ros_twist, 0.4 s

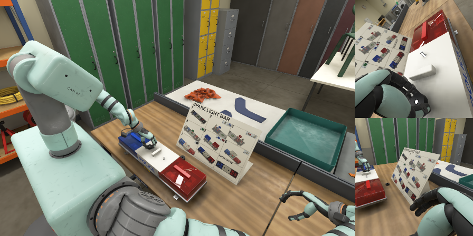R 439 -453 215, -46 54 -71, 76 64 0, 49, tips 12 8 105, 18 70 106, 3 70 105. L 376 205 107, 0 0 -100, -59 81 0, 18, tips 21 -28 104, 17 -60 105, 2 -56 105. Base. Camera -39 -415 806, 59 57 -57, 69 -72 -1

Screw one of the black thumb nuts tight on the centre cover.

right_twist: {linear: {x: 0.001, y: 0.000, z: 0.000}, angular: {x: 0.00, y: 0.00, z: 0.00}}
right_gripper: {position: 0.049}
right_thumb: {thumb_x: 0.000, thumb_y: 0.000, thumb_z: 0.000}
right_index: {index_x: 0.000, index_y: 0.000, index_z: 0.000}
right_middle: {middle_x: 0.000, middle_y: 0.000, middle_z: 0.000}
left_twist: {linear: {x: 0.001, y: 0.001, z: 0.000}, angular: {x: 0.00, y: 0.00, z: 0.00}}
left_gripper: {position: 0.020}
left_thumb: {thumb_x: 0.029, thumb_y: 0.069, thumb_z: 0.033}
left_index: {index_x: 0.001, index_y: -0.054, index_z: 0.017}
left_middle: {middle_x: -0.006, middle_y: -0.025, middle_z: 0.008}
cmd_vel: {linear: {x: 0.000, y: 0.000}, angular: {z: 0.000}}
